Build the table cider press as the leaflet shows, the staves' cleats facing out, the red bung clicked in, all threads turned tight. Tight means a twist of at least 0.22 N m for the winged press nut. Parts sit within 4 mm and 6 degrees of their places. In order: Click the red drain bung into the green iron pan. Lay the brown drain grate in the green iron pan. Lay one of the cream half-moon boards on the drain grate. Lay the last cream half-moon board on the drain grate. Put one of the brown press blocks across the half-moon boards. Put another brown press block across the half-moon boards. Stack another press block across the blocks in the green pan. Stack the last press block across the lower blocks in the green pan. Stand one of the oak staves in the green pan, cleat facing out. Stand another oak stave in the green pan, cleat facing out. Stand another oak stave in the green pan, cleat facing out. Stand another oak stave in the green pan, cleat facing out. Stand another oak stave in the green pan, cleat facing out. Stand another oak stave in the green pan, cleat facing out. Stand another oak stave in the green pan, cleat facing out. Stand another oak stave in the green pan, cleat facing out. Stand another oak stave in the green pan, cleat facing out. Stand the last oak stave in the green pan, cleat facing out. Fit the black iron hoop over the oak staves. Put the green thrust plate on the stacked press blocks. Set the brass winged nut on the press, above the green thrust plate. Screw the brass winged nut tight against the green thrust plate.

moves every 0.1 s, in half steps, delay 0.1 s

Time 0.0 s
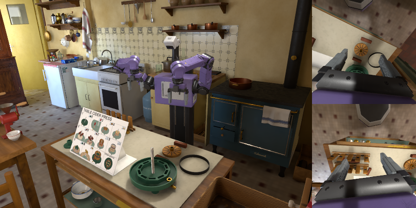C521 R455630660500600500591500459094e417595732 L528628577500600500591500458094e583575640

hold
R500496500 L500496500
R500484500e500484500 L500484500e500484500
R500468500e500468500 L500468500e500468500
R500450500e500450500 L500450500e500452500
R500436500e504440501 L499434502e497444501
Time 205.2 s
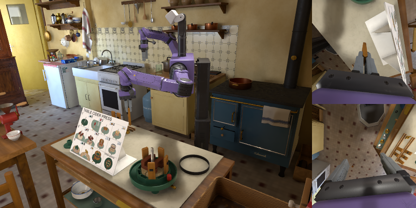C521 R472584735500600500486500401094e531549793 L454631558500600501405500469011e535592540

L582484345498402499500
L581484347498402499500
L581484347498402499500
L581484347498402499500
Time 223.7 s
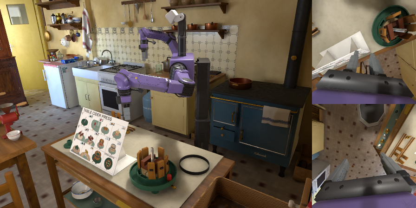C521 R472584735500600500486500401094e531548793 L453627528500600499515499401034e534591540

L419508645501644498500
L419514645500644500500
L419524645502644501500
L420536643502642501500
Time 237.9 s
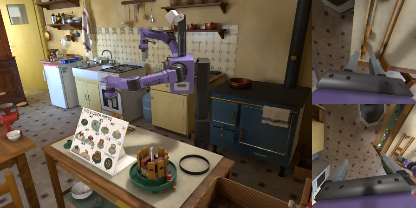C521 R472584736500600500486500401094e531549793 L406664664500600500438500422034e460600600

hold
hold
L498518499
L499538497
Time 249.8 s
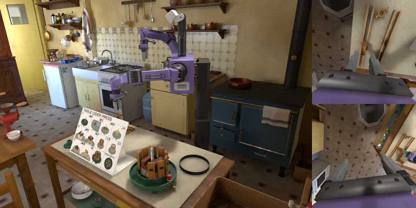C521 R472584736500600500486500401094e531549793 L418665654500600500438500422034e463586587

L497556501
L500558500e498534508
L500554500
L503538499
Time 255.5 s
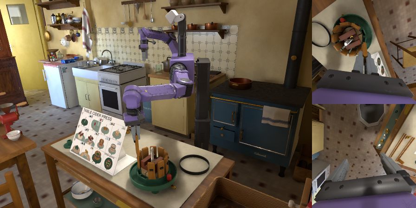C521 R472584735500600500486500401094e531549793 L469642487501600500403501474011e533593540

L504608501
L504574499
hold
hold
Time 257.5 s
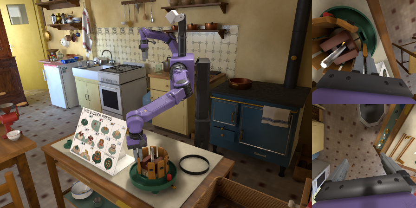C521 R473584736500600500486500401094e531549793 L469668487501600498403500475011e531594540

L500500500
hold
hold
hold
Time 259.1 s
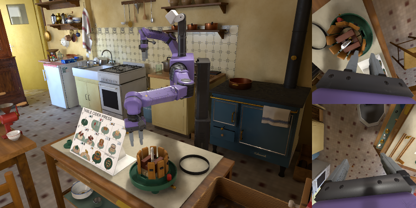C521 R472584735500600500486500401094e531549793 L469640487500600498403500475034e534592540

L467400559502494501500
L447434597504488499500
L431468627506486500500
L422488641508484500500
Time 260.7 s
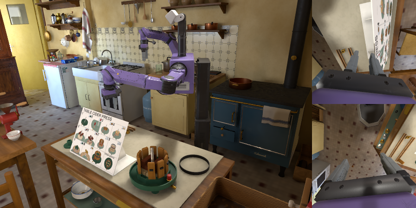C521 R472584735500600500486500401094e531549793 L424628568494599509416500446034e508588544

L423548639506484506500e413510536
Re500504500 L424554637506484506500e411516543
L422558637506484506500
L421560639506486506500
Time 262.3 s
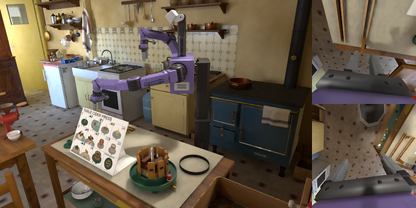C521 R472584736500600500486500401094e531549793 L378663651481597516437501422034e460600598

hold
hold
hold
L500500500
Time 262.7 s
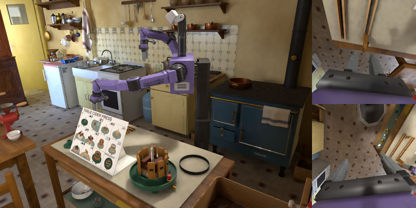C521 R472584735500600500486500401094e531549793 L377663652480597516438500422034e460601600

L500510500
L498528499
L498546499
L498556499
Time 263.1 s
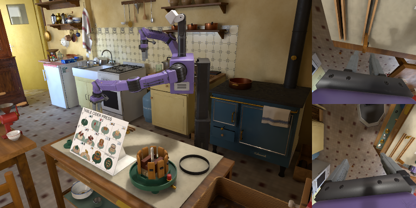C521 R472584736500600500486500401094e531549793 L377666652480597516438500422034e460602601

L499558497
L499556497
L500546500
L500530500500502500500
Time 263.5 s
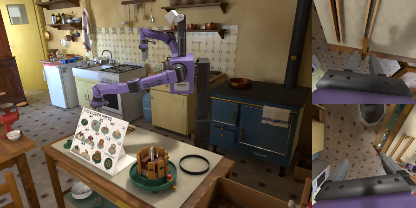C521 R472584736500600500486500401094e531549793 L377675652480597516438500422034e460605604

hold
hold
hold
hold
L502500501500500500466
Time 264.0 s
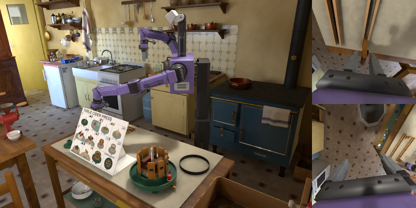C521 R472584735500600500486500401094e531549793 L377677652480597517437500422034e460606605

hold
hold
hold
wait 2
L501466498e500490487
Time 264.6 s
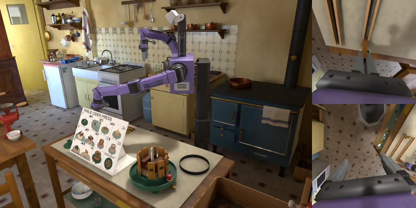C521 R472584736500600500486500401094e531549793 L377677652480597517437500422011e461606605

L502432494e500476473
L512400474e502460440
L528388450e512452409
L546394418e527454379
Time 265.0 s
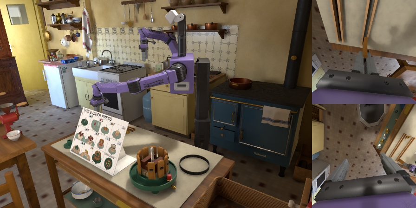C521 R472584736500600500486500401094e531549793 L378665649479596516437500422011e461601597

L561404393e545460363
L570416377
L573422372
L575422373
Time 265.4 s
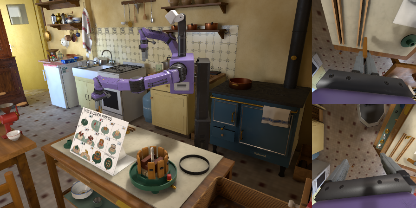C521 R472584735500600500486500401094e531549793 L386652634479596517437500422011e466597581

L575424373
L576424371e587476403
L576424371
L576422371
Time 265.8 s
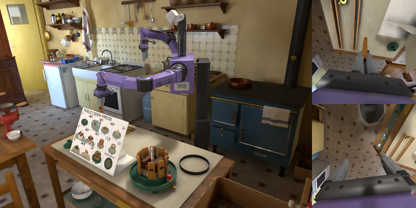C521 R472584736500600500486500401094e531549793 L398640614479596517437500422011e479591562

L574422370
L574422370
L573422372
L573422372
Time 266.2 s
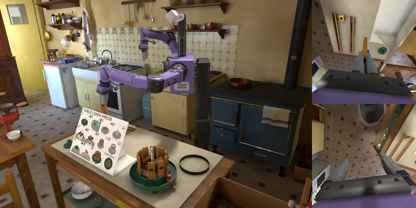C521 R472584735500600500486500401094e531549793 L409628594479596516437500422011e494588550

L574422370
L574424370
L574424370
L577428369
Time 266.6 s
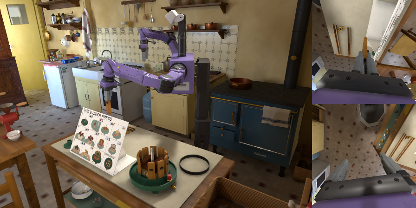C521 R472584735500600500486500401094e531549793 L422614571479596516437500422011e511587543

L577432367
L578446363
L579462359
L583478356e559506493
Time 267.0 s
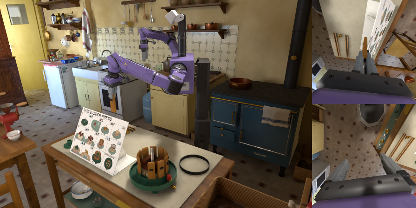C521 R472584736500600500486500401094e531549793 L433606553479596516437500422011e519588541

Re500496500 L583490354e556504494
L583494354
L583498354
L583498354
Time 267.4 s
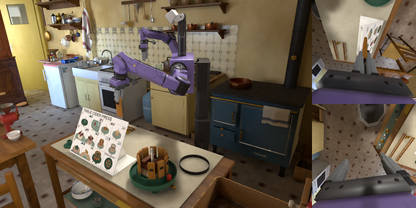C521 R472584735500600500486500401094e531548793 L445604530480596517437500422011e528589540

L585498355
L583498354
L585498355
L583498354
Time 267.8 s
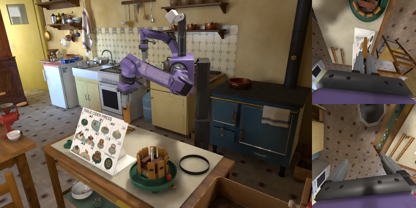C521 R472584735500600500486500401094e531548793 L458603507479596517437500422011e531589540

L582500358
L573516374
L562532394
L547558423499502497500
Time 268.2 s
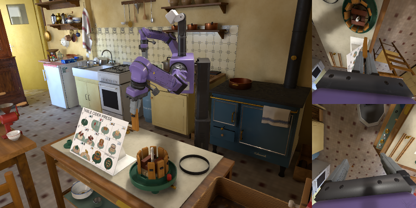C521 R472584735500600500486500401094e531548793 L471604485479596517437500422011e524586541

L529586453
L516612476
L508628488
L506634494
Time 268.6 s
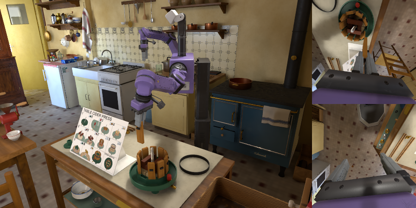C521 R472584736500600500486500401094e531548793 L475617478481597517437501423011e520586541

L503636497
L502636501
L500636500
L502632501
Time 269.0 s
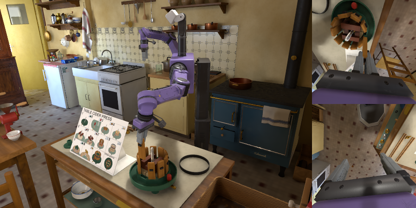C521 R472584735500600500486500401094e531548793 L475641477480597517436500423011e529592540

L502620501
L503596499
L501558498
L501528498
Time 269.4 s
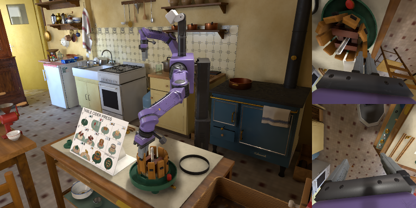C521 R472584735500600500486500401094e531548793 L475657477480597517436500423011e528594540

hold
hold
hold
L502512501
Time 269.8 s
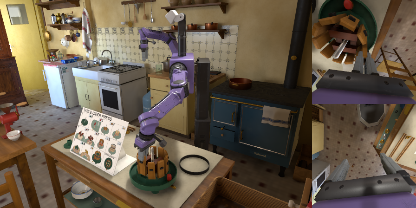C521 R472584735500600500486500401094e531548793 L475659477480597516437500423011e527594540

L502524501500498500500
L502536501
L499540502
L499538502
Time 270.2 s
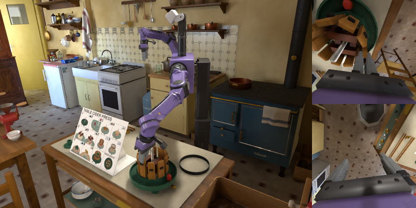C521 R472584735500600500486500401094e531548793 L476663477480597516437500422011e527595541

L500530500
L501518498
hold
L500502500
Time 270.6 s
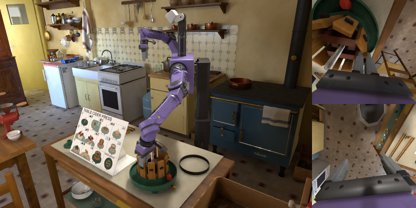C521 R472584735500600500486500401094e531548793 L476667477480597516437500422011e525595541

hold
hold
L500500500500500500511
hold
hold
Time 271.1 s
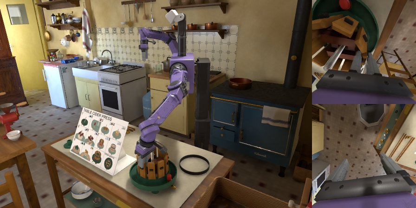C521 R472584735500600500486500401094e531548793 L475668477480597516437500422022e524595541

hold
hold
hold
hold
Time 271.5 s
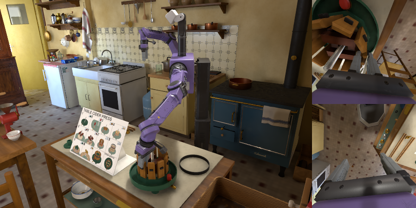C521 R472584735500600500486500401094e531548793 L475667477480597516437500422022e524595541

hold
L501468504
L498438512
L499420537499500497500
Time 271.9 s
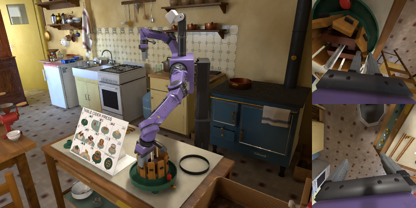C521 R472584735500600500486500401094e531548793 L475664478480597517437500422022e527595541

L496418566495500494500
L495422597492500491500
L492424621490500491500
L489428637491500489500
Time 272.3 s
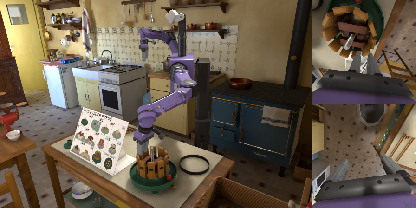C521 R472584735500600500486500401094e531548793 L474652490483598513437500422022e543594541

L488432645491500489500
L487434649493500487500
L488436651493502487500
L488438651493502487500
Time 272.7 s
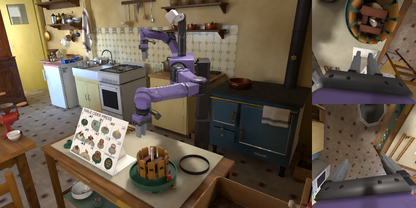C521 R472584735500600500486500401094e531548793 L473642509488599508438499422022e553591544

L488438651493502487500
L488438651493500487500
L488438651493500487500
L489442641493500489500
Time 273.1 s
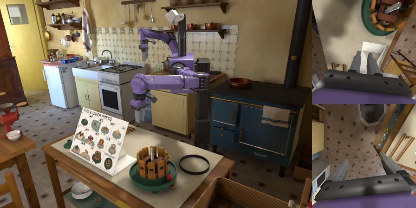C521 R472584735500600500486500401094e531548793 L471632533494600503437499422022e556585545

L491450623495500490500
L495466591
L498482554
hold
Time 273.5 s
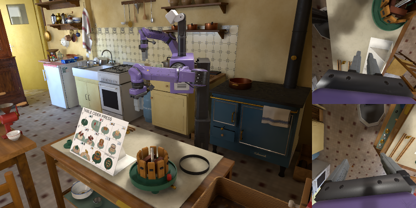C521 R472584736500600500486500401094e531548793 L469624551499600499437499422022e553579544

hold
L499500502501502498500
hold
hold
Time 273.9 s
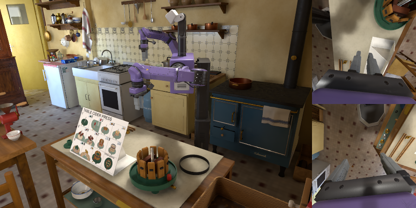C521 R472584735500600500486500401094e531548793 L469624552500600500437500422022e552579544

L500500500500500500500
hold
B500500504
B500500509
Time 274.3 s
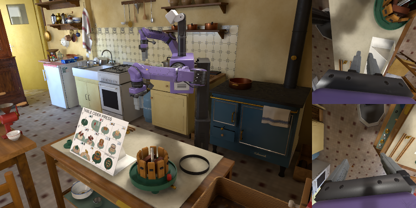C521 R472584735500600500486500401094e531548793 L469624552500600500437500422022e552579544

B500500516
B500500523
B500500529
L503500499 B500500535
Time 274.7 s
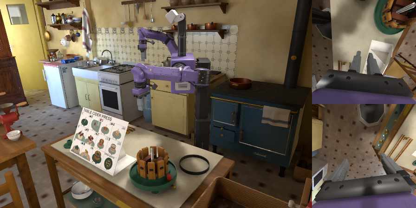C521 R469584731500600500491500400094e526548792 L475624548500600500441500419022e557579544

R501500498 B500500541
B500500547
B500500552
R499500497 B500500557
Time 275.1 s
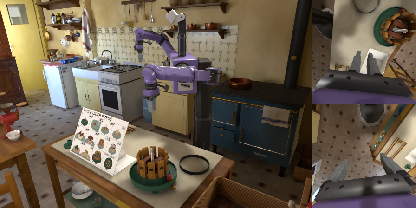C521 R462584718500600500505500400094e508548785 L494624538500600500453500412022e577579546

B500500562
L503498499 B500500566
B500500570
B500500575
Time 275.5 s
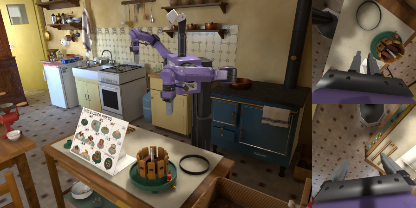C521 R454584699500600500524500403094e488548774 L520624528500600500470500405022e600579552

L502500501500498500500 B500500579
B500500581
B500500583
B500500586
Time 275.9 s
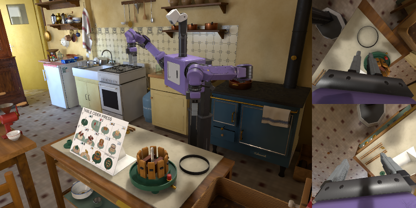C521 R451584675500600500545500411094e466548756 L554624524500600500494500400022e626579565

B500500589
B500500590
B500500590
B500500591
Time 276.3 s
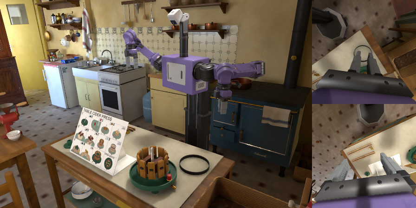C521 R453584648500600500566500425094e448548730 L591624528500600500519500402022e651579586

B500500591
B500500590
B500500589
B500500588
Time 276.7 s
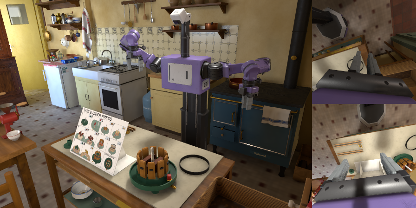C521 R463584623500600500583500445094e436548700 L627624541500600500544500410022e670579613

B500500586
B500500583
B500500581
B500500578
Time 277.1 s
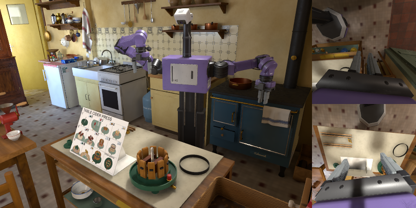C521 R477584601500600500594500466094e433548670 L656624562500600500564500423022e681579642

B500500574
B500500569
B500500565
B500500561
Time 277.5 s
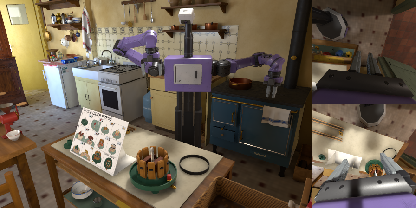C521 R493584587500600500599500486094e436548645 L676624584500600500578500437022e684579667

B500500556
B500500550
L499500497 B500500544
R497500501 B500500539
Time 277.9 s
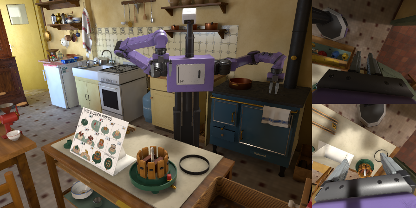C521 R505584579500600500600500499094e440548631 L687624601500600500586500448022e684579682

B500500533
B500500527
B500500520
L498498499500502500500 B500500514
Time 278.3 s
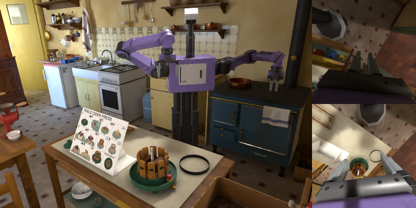C521 R513584575500600500600500508094e444548620 L692624613500600500590500456022e682579694

B500500507
R498500499
L499500497
hold
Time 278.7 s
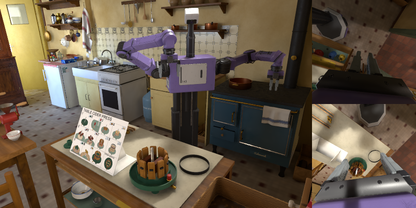C521 R515584574500600500599500510094e446548617 L693624615500600500590500457022e681579698

hold
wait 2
R500502500 L500502500
R500512500e500512500 L500512500e500512500
R500528500e500528500 L500526500e500528500
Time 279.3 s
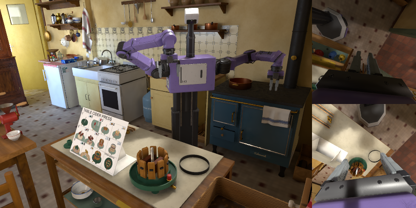C521 R515584574500600500599500510094e445548617 L693624615500600500590500457022e682579697

R500544500e500544500 L500544500e500544500
R500560500e498556499 L500558500e500554500
R500566500e498560499 L500566500e499558502
R500568500e498562499 L500568500e499560502
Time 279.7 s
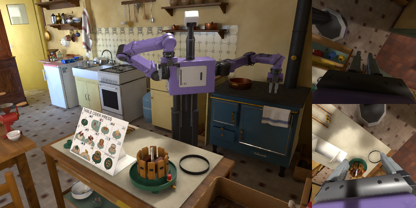C521 R515592574500600500599500510094e445556617 L693631615500600500590500457022e682587697

R498562499e498560499 L498564499e500560500
R500558500e498558499 L498560499e500558500
R500554500e500556500 L500554500e500556500
R500556500e500556500 L500556500e500556500
